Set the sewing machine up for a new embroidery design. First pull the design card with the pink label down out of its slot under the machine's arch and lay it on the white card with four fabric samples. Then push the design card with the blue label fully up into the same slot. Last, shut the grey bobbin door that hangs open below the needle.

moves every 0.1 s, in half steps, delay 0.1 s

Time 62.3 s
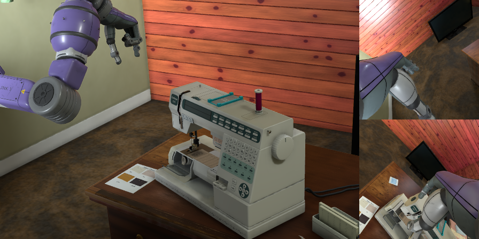C523 R456621628521596482563501577034t515512624i516579625m506544574r490540566e416627571 L370587709500600500437500422096t515512623i521394624m504394625r487393622e296570726

R527540432473502473500t500509500i500488500e485568495
R529538430473504473500t500509500i500490500e476562485
R529538432475504473500t500509500i499495500e468556479
R530538434475502473500t500500499e461558474
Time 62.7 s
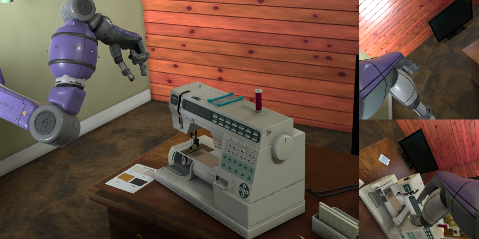C523 R463629612538585465565502576015t515524624i516565625m506543574r490540566e414644572 L370587709500600500437500422096t515512623i521394624m504394625r487393622e296570726

R530538434473502473500t501512497i502486496m500500499r500500498e459562481
R530538434475502473500t500502500i500498500m501500500r500499500e453566484
R530538434475502473500m500500501r500500501
R528540434475502473500t499498501i499504501m500500501r500500501
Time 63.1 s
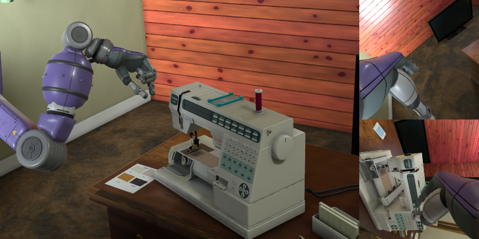C523 R470637597553568450567503575005t516531623i516559624m506543574r490540566e404658568 L370587709500600500437500422096t515512623i521394624m504394625r487393622e296570726

R528540434475502473500t501512497i502488496m500500498r500501498
R528540436476502475500t500502500i500501500m500500499r500500499
R528542442475502473500m500500501r500500501
R524544451475502473500m500500501r500500501
